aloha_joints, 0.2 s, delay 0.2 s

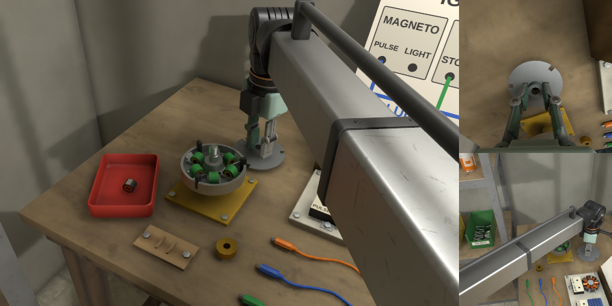R joints 58 86 229 228 0 -86 -122, 535 -773 24, 0 0 -100, -90 44 0, 25. Torso joints 589. Base. Camera 363 -194 481, 29 -72 -62, -91 -41 5
[1.011, 1.497, 0.229, 0.228, 0.001, -1.502, -2.126, 0.26, 0.589, 0.000, 0.000, 0.000]

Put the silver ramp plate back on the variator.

[1.001, 1.565, 0.224, 0.222, 0.001, -1.569, -2.116, 0.16, 0.589, 0.000, 0.000, 0.000]
